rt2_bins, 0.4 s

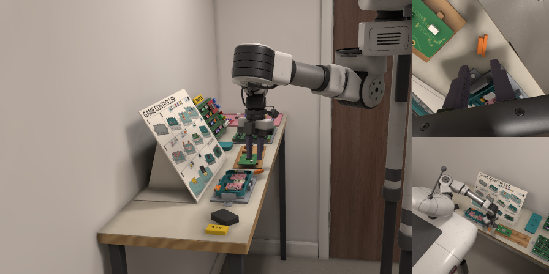R 550 -85 63, 4 9 -100, -91 42 0, 28. Base. Camera 328 1249 483, 27 -93 -25, -96 -26 -6

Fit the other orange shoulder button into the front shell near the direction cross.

0 128 130 125 113 135 69 190 128 128 128
